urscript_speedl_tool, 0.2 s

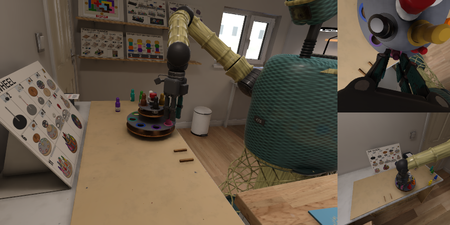R 42 291 702, 1 100 0, 57 0 82, 26. Camera 1282, 4 38 93, 100 -9 0

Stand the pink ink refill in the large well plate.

speedl(in_tool([0.000, 0.000, 0.000, 0.00, 0.00, 0.00]), a=5)
rq_move(182)
